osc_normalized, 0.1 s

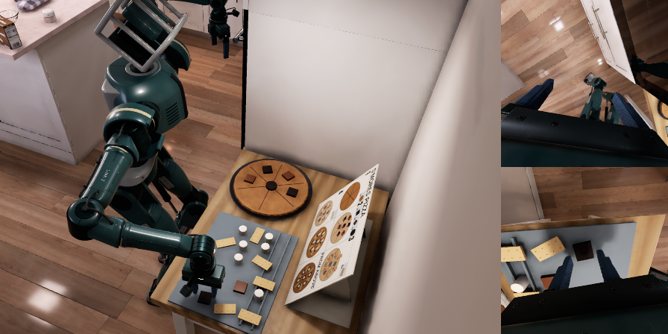R 306 -552 41, -1 0 -100, -99 14 1, 45. L 221 444 264, 1 0 -100, 52 -85 0, 110. Base. Camera 459 -1181 1176, -4 71 -70, 100 8 3

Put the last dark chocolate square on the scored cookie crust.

[-0.001, 0.001, -0.031, 0.000, 0.000, 0.000, 0.23, 0.000, 0.000, 0.000, 0.000, 0.000, 0.000, -1.00, 0.000, 0.000, 0.000]
